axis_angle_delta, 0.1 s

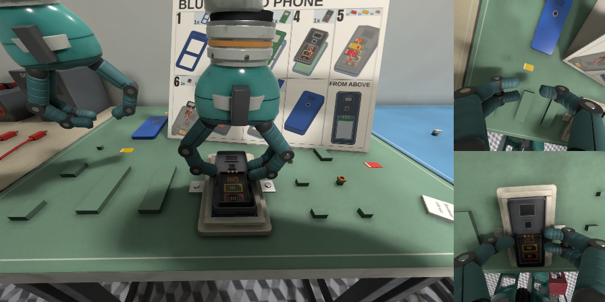R 365 67 25, 1 2 -100, 30 -95 -2, 44, tips 0 -32 130, 12 29 130, -12 29 130. L 377 293 77, 19 4 -98, 56 -82 8, 27, tips 0 23 129, 12 -22 131, -12 -21 130. Base. Head 17 34. Camera 192 25 188, 79 24 -56, 29 -96 0

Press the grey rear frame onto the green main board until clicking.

right position: 0.0 0.0 -1.2; rotation: -0.28 0.96 -0.05 0.2; gripper: 2.9; thumb: 0.0 1.0 -0.4; index: 0.0 -0.9 -0.2; middle: 0.0 -0.8 -0.3
left position: 0.1 0.0 0.0; rotation: 0.17 0.19 -0.97 0.1; gripper: 2.8; thumb: 0.0 0.0 0.0; index: 0.0 -0.1 -0.1; middle: 0.0 0.0 0.0
base: 0.0 0.0 0.0
